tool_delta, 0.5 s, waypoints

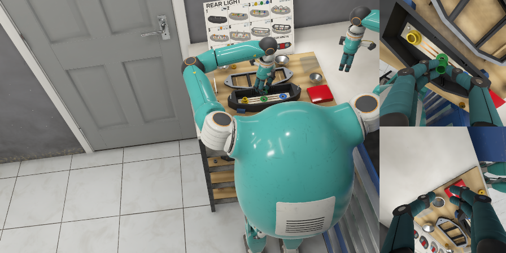R 512 1057 1070, 0 100 1, -41 1 -91, 27, tips 0 -23 145, 12 21 147, -12 21 146. L 185 1134 1043, -1 100 -2, 75 2 66, 10, tips 0 13 144, 12 -15 146, -12 -13 145. Base. Camera 2099, -10 79 61, 99 12 0

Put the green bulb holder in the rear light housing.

R500500500500500500501t500501500i500500500m500500500 L500501514499500500490t500487494i500513495m500509496 B500500500
